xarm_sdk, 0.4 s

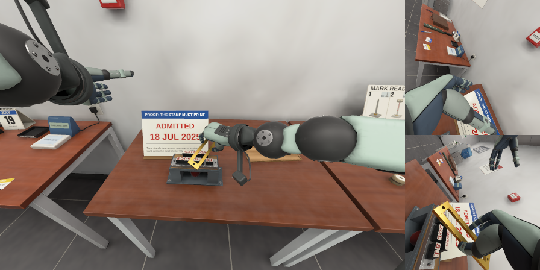R 450 -57 193, 48 13 -86, 52 75 41, 19, tips 14 18 105, 13 61 106, 6 37 53, -8 36 47. L 477 159 381, 86 -46 -22, -34 -84 42, 81, tips 13 10 103, 18 -89 104, 3 -89 105, -11 -90 102. Base. Camera 139 -9 475, 79 -8 -61, -10 -100 0
right.set_servo_cartesian([449.7, -57.4, 193.2, 154.9, 17.2, 137.3])
right.set_gripper_position(200)
right.move_thumb(13.5, 17.5, 104.5)
right.move_index(13.4, 60.8, 105.6)
right.move_middle(5.7, 37.5, 52.9)
right.move_ring(-8.3, 35.7, 47.3)
left.set_servo_cartesian([477.3, 159.5, 380.7, 116.9, -61.6, 37.8])
left.set_gripper_position(850)
left.move_thumb(12.6, 10.3, 103.3)
left.move_index(17.7, -89.0, 104.3)
left.move_middle(3.4, -89.5, 105.3)
left.move_ring(-10.6, -90.1, 102.1)
base.move(0.0, 0.0, 0.0)

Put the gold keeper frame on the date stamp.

right.set_servo_cartesian([459.7, -28.9, 177.4, 161.0, 2.1, 110.5])
right.set_gripper_position(39)
right.move_thumb(14.6, 32.4, 101.4)
right.move_index(14.7, 46.7, 102.3)
right.move_middle(5.7, 37.5, 52.8)
right.move_ring(-8.3, 35.0, 47.9)
left.set_servo_cartesian([477.5, 160.1, 380.5, 116.9, -61.5, 37.8])
